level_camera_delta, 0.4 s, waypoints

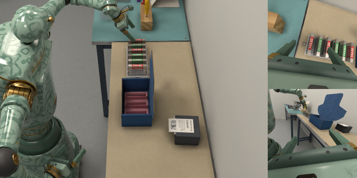R -259 1284 775, 49 7 87, 80 -42 -42, 110. L -4 1246 1515, 58 82 1, 2 0 -100, 110. Base. Camera 1375, 0 75 66, 100 0 0

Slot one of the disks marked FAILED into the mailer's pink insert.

R500500500 L500501500500500500443 B500500500
